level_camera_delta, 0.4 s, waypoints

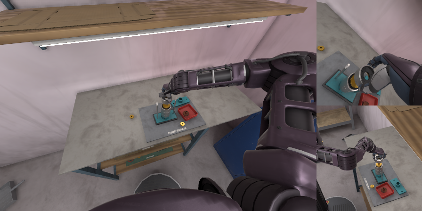R 45 421 386, 1 100 0, -30 1 95, 51, tips 14 8 105, 20 71 105, 5 72 105, -8 35 47, -18 35 42. Base. Head -7 52. Camera 1522, 0 78 62, 100 0 0

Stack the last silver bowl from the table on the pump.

R501517496500500500485t500522497i499489499m500489498r500500500l500500500 B500500500
